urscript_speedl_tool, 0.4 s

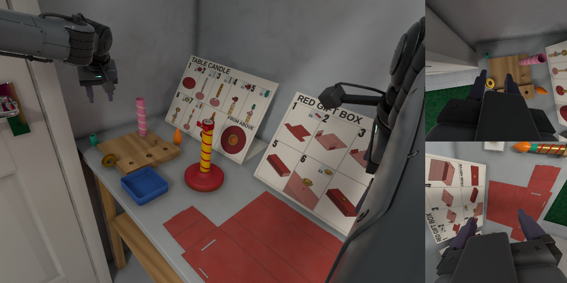R 264 243 293, 21 94 26, -43 33 -84, 94. L -314 321 709, -21 89 40, 90 2 43, 42. Base. Camera 540, 4 54 84, 100 -7 0

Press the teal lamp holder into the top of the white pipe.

speedl(in_tool([0.000, 0.000, 0.000, 0.00, 0.00, 0.00]), a=5) # right
rq_move(0) # right
speedl(in_tool([0.037, -0.069, 0.175, 0.24, 0.05, -0.59]), a=5) # left
rq_move(142) # left
set_base([0.000, 0.000, 0.000])
